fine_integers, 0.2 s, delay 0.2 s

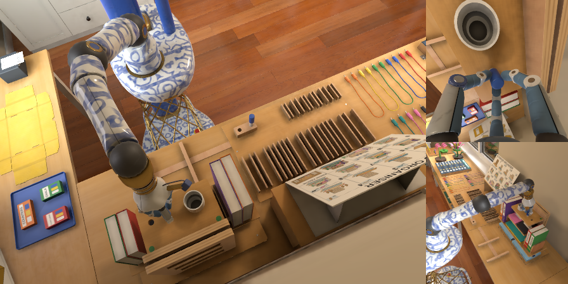R 706 -106 356, 25 -2 -97, 68 -70 19, 19, tips 0 -19 146, 14 8 145, -15 7 145. Base. Camera 928 16 1129, -42 9 -90, 39 92 -9
70611,-10629,35557,27731,11550,3434,1897,0,-1936,14574,1449,821,14542,-1472,731,14510,0,0,0

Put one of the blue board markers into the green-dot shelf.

70522,-10656,34482,27733,11559,3430,397,0,-1287,14322,901,433,14293,-936,266,14208,3,15,1
